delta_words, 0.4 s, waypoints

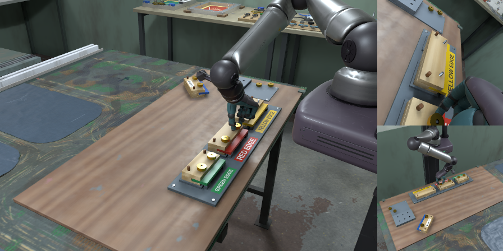R 162 544 958, -1 100 0, 67 0 74, 10, tips 15 29 124, 15 63 125, 7 45 63, -10 43 56, -22 42 51. Base. Camera 602, 1 50 87, 100 -1 0

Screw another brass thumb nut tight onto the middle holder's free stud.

R left 2 near 2 cw 43 close 10t504520494i502486495m500500500r500500500l501499501 B500500500
